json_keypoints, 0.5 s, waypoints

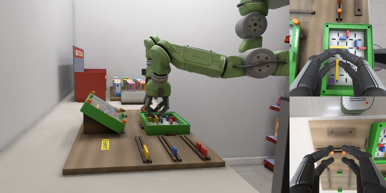R 527 -293 107, 0 0 -100, 0 100 0, 20, tips 18 -18 147, 18 18 147, -18 18 147, -18 -18 146. L 560 -51 76, 0 -42 -91, -100 0 0, 0, tips 18 6 146, 18 -7 146, -18 -10 147, -18 9 147. Base. Camera 749 858 277, -16 -98 -15, -99 16 2
{"right": {"points": [527.6, -292.9, 226.5, 527.3, -313.0, 106.5, 527.5, -273.2, 106.5], "thumb": [18.4, -18.0, 146.8], "index": [18.4, 17.7, 146.6], "middle": [-18.4, 17.8, 146.7], "ring": [-18.4, -18.2, 146.5]}, "left": {"points": [559.8, -0.1, 185.1, 550.0, -50.6, 76.3, 570.0, -50.6, 76.3], "thumb": [18.4, 5.8, 145.9], "index": [18.4, -7.2, 146.1], "middle": [-18.4, -10.2, 147.2], "ring": [-18.4, 8.8, 147.3]}, "base": [0.0, 0.0, 0.000]}

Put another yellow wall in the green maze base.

{"right": {"points": [527.7, -292.2, 226.6, 527.4, -312.4, 106.7, 527.5, -272.7, 106.6], "thumb": [18.4, -18.4, 146.8], "index": [18.4, 17.8, 146.5], "middle": [-18.4, 17.9, 146.7], "ring": [-18.4, -18.3, 146.4]}, "left": {"points": [559.4, 0.8, 171.0, 549.7, -49.7, 62.1, 569.7, -49.7, 62.1], "thumb": [18.4, 3.5, 145.0], "index": [18.4, -3.6, 145.1], "middle": [-18.4, -2.8, 144.9], "ring": [-18.4, 1.6, 144.1]}, "base": [-0.5, -0.2, 0.000]}
